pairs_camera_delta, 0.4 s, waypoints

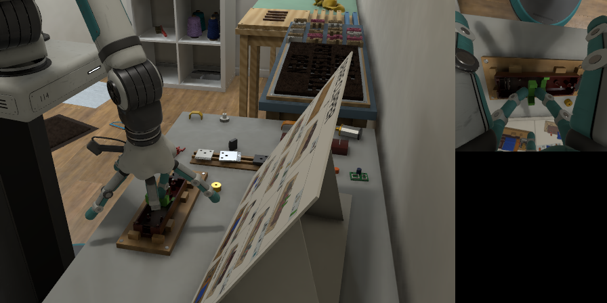R -140 91 862, 2 78 62, 88 -31 36, 153, tips 0 -123 125, 112 -36 129, 8 12 147, -69 95 129, -12 -4 146. Base. Camera 1364, 0 -87 -50

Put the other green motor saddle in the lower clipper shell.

position x=+0 y=+9 z=+5 grip=-3 thumb thumb_x=+0 thumb_y=-1 thumb_z=-1 index index_x=+0 index_y=+0 index_z=+0 middle middle_x=-3 middle_y=-3 middle_z=-2 ring ring_x=+0 ring_y=+0 ring_z=+0 little little_x=+3 little_y=+2 little_z=-2
